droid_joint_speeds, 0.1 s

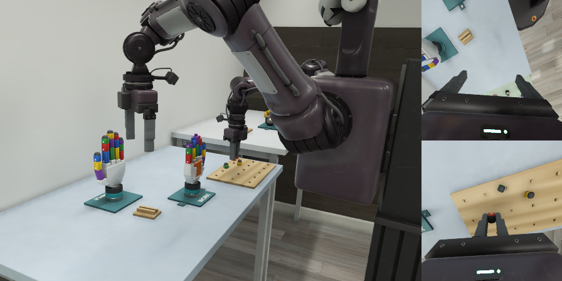R joints 116 49 -123 95 -75 15 -43, 509 -293 81, 0 0 -100, -6 -100 0, 17. L joints 160 43 -147 105 -81 43 -163, 444 310 270, 0 0 -100, -91 41 0, 110. Torso joints 627. Base. Camera -105 860 466, 52 -82 -24, -84 -54 5

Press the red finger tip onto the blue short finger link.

[0.52, -0.31, -0.14, 0.17, -0.04, 0.42, 1.31, 1.00, 0.00, 0.00, 0.00, 0.00, 0.00, 0.00, 0.01, 0.00, 0.001, 0.000, 0.000, 0.00]
